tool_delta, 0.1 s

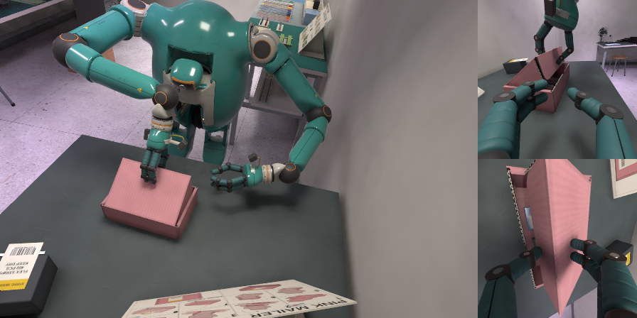R -176 627 567, -11 91 -40, -23 -41 -88, 43, tips 0 -32 145, 12 27 146, -12 28 146. L 6 648 599, -99 12 -7, -5 15 99, 30, tips 0 24 145, 12 -23 147, -12 -22 147. Base. Camera 1558, 8 68 73, 99 -12 0

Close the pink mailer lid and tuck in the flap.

R501490512485500500485t500505499i500499500m500498500 L500500500500500500501t500500500i500500500m500500500 B500500500
